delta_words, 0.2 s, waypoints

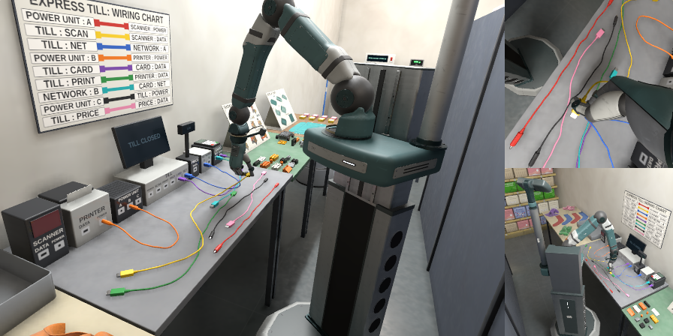R -5 451 1121, 33 80 50, -44 60 -66, 0, tips 48 49 114, 20 45 119, 5 36 70. Base. Camera 1343, 2 36 93, 100 -5 0

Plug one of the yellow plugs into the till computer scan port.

R left 20 up 6 near 26 ccw 4t493502501i500500500m500500500 B500500500
